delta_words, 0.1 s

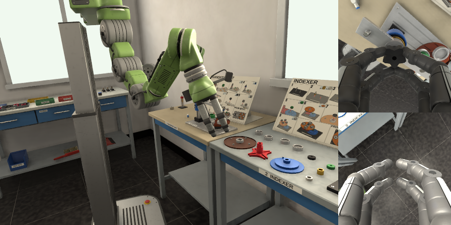R 120 217 590, 33 93 -14, -14 -10 -98, 4, tips 18 -10 147, 18 10 147, -18 10 147, -18 -10 147. L 159 267 1364, -2 100 -3, 89 0 -46, 20, tips 19 17 146, 18 -19 146, -18 -5 142, -18 5 142. Base. Camera 455, -2 26 97, 100 8 0

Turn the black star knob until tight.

R up 1 close 1t500500500i500500499m500500499r500500500 L left 2 away 1 cw 12 close 15t500482492i500527487m500512494r500487493 B500500500
